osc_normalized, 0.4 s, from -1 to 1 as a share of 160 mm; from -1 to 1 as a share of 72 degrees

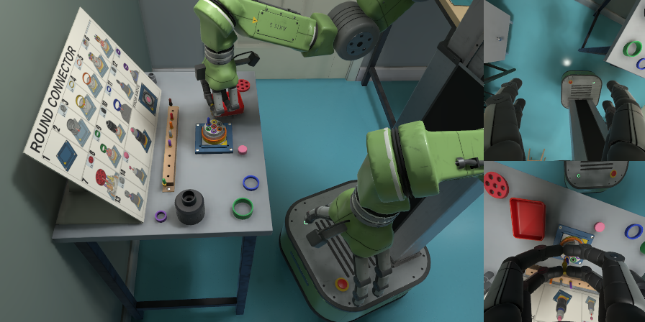R 443 -247 95, 1 0 -100, 2 100 0, 0, tips 18 -8 130, 18 5 130, -18 9 131, -18 -9 131. L 403 201 176, 0 0 -100, 0 -100 0, 126, tips 18 74 147, 18 -74 147, -18 -74 147, -18 74 147. Base. Camera 667 343 749, -26 -52 -81, -92 40 4

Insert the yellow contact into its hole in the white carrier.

[-0.012, -0.004, -0.095, -0.003, 0.006, 0.119, 1.00, 0.000, 0.000, 0.000, 0.000, 0.000, 0.000, 0.000, 0.000, 0.000, 0.000, 0.000, 0.000, 0.002, 0.000, -0.001, 0.000, 0.000, 0.000, -1.00, 0.000, 0.000, 0.000, 0.000, 0.000, 0.000, 0.000, 0.000, 0.000, 0.000, 0.000, 0.000, 0.000, 0.000, 0.000]
